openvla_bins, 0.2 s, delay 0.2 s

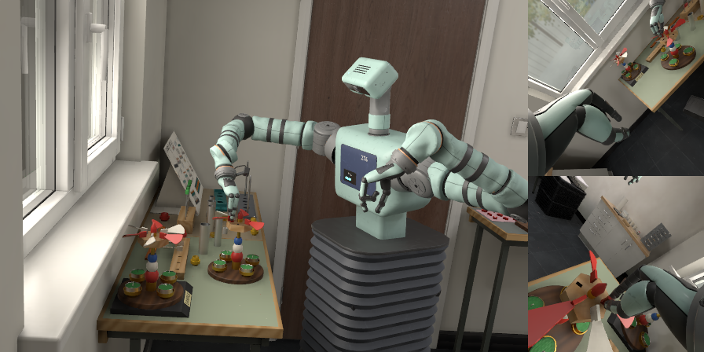R -97 120 1635, -6 99 11, 27 12 -96, 0, tips 13 32 104, 14 44 105, 6 37 53. L 251 74 1278, -10 97 23, 100 9 4, 7, tips 13 -25 105, 13 -54 106, 5 -37 62. Base. Camera 689, 9 -97 -23

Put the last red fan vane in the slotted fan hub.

128 128 128 128 128 128 1 128 128 128 128 128 128 128 128 128 128 128 128 128 128 128 22 128 128 128 128 128 128 128 128 128 128 128 128
